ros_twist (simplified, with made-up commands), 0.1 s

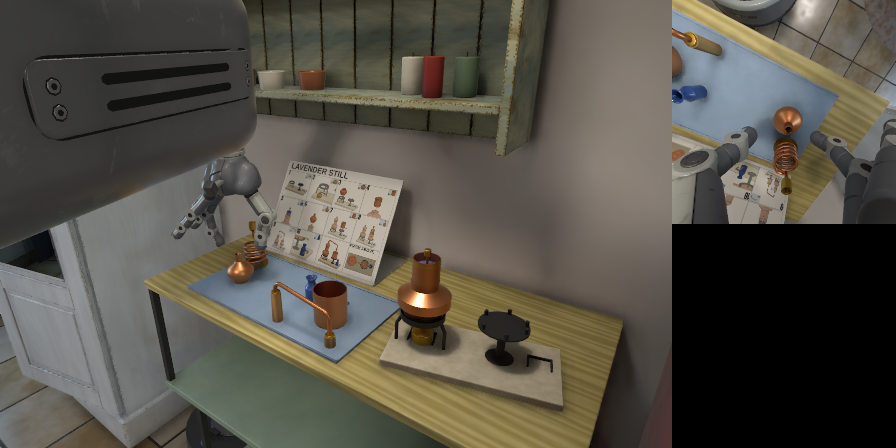R 643 263 109, -1 0 -100, -8 100 0, 71, tips 0 -48 176, 30 124 157, 0 46 178, -30 123 159. Base. Camera -84 -228 484, 87 33 -38, 34 -94 -2

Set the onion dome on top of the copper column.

twist: {linear: {x: 0.005, y: 0.013, z: -0.018}, angular: {x: 0.00, y: 0.00, z: 0.00}}
gripper: {position: 0.072}
thumb: {thumb_x: 0.000, thumb_y: 0.000, thumb_z: 0.000}
index: {index_x: 0.000, index_y: 0.000, index_z: 0.000}
middle: {middle_x: 0.000, middle_y: 0.000, middle_z: 0.000}
ring: {ring_x: 0.000, ring_y: 0.000, ring_z: 0.000}
cmd_vel: {linear: {x: 0.000, y: 0.000}, angular: {z: 0.00}}
